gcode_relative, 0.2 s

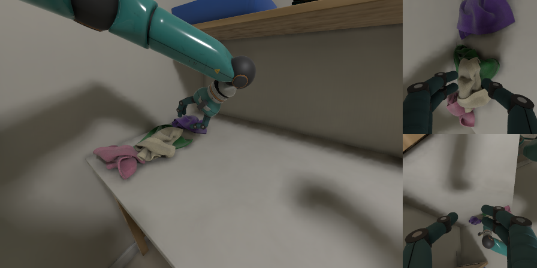R 444 -211 1042, 16 57 -81, -90 42 11, 40, tips 0 -29 145, 12 28 147, -12 28 147. L 526 345 882, 3 73 -68, 11 -68 -73, 40, tips 0 29 146, 12 -28 147, -12 -28 146. Base. Head 34 29. Camera 183 51 1066, 72 50 -48, 57 -82 0

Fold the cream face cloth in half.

T1 G91 G1 X-0.5 Y6.8 Z-9.2 A1.9 B-2.6 C5.7 S40.1
T2 G91 G1 X2.9 Y6.3 Z-12.7 A1.9 B1.6 C1.0 S40.1
